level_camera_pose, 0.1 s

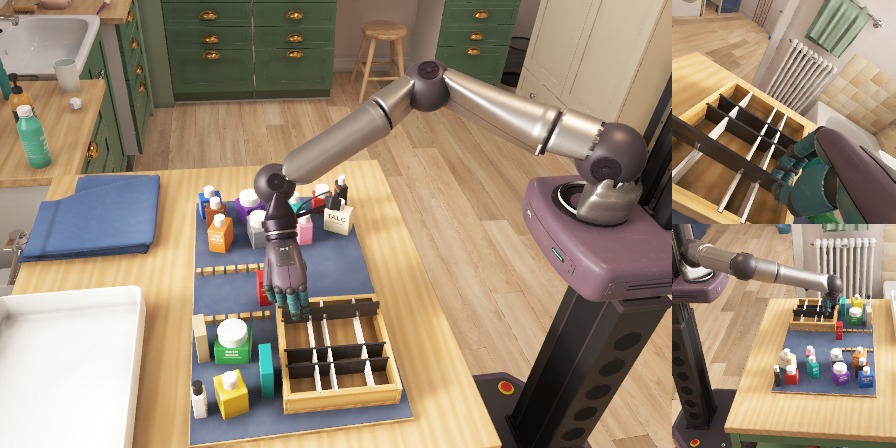R -23 787 723, 12 99 -6, 13 -7 -99, 0, tips 15 39 124, 23 54 125, 6 54 125, -10 42 56, -22 42 51. Base. Camera 872, 4 63 78, 100 -6 0
R494697431512599494513493401000t500500500i500500500m500500500r500500500l500500500 B500500500

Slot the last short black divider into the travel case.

R494698431t501511497i499494498m500496498r500499500
